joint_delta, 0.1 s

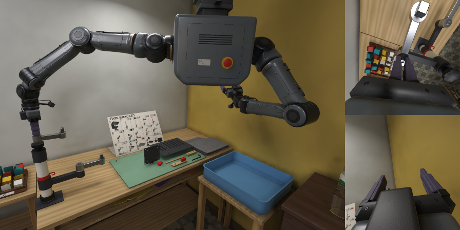R joints -44 20 -10 138 19 20 3, 376 -237 1286, 92 8 39, 6 -100 6, 94. L joints -34 101 -80 58 31 38 -114, 11 843 1062, 0 0 -100, -72 -69 0, 11. Torso joints 717. Base. Camera -833 189 1394, 96 -3 -26, -3 -100 2

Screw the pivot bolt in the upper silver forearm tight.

R500500500500500500500500 L428500538492542488265489 B500500500
